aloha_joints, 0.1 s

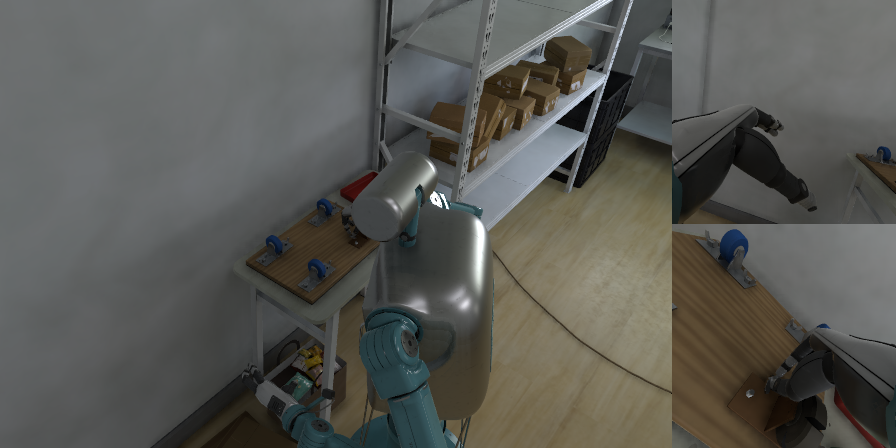R joints -33 42 39 115 44 -57 17, 323 -544 46, -1 0 -100, 92 -38 -1, 0, tips 15 37 124, 16 59 126, 6 44 74. L joints -31 32 9 135 90 -21 -8, 362 183 162, 33 -82 -47, -91 -13 -40, 96, tips 15 12 123, 21 -106 124, 4 -106 125. Torso joints 265. Base. Camera 12 957 1316, 19 -76 -63, -97 -24 0
[-0.542, 0.564, 0.149, 2.362, 1.574, -0.372, -0.141, 1.00, 0.015, 0.012, 0.123, 0.021, -0.106, 0.124, 0.004, -0.106, 0.125, -0.579, 0.725, 0.681, 2.003, 0.765, -0.987, 0.294, 0.00, 0.015, 0.037, 0.124, 0.016, 0.059, 0.126, 0.006, 0.044, 0.074, 0.265, 0.000, 0.000, 0.000]

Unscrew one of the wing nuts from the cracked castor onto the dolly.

[-0.538, 0.566, 0.146, 2.362, 1.564, -0.371, -0.130, 1.00, 0.015, 0.012, 0.123, 0.021, -0.106, 0.124, 0.004, -0.106, 0.125, -0.532, 0.760, 0.646, 1.949, 0.769, -0.979, 0.293, 0.00, 0.016, 0.039, 0.124, 0.016, 0.058, 0.125, 0.006, 0.044, 0.074, 0.265, 0.000, 0.000, 0.000]
